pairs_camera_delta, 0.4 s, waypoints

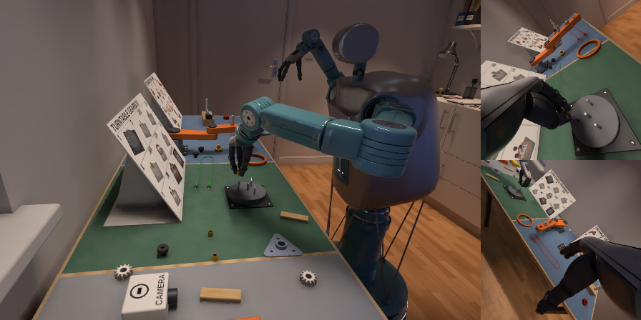R 252 -407 1392, -5 92 39, -88 14 -45, 96, tips 15 -12 123, 24 105 124, 6 106 125. L -2 30 830, -4 92 38, 49 35 -80, 3, tips 16 -36 124, 24 -53 125, 6 -55 126. Base. Camera 440, 5 -92 -38

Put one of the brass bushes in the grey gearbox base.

R: position x=+0 y=+0 z=+0 thumb thumb_x=+0 thumb_y=+0 thumb_z=+0 index index_x=+0 index_y=+0 index_z=+0 middle middle_x=-1 middle_y=+0 middle_z=+0 | L: position x=-1 y=-1 z=+4 rotation rx=+0.3 ry=-0.3 rz=+0.4 grip=-3 thumb thumb_x=-1 thumb_y=-5 thumb_z=-1 index index_x=-1 index_y=+1 index_z=-1 middle middle_x=+0 middle_y=+4 middle_z=-2 | base forward=+0 left=+0 turn_left=+0.0
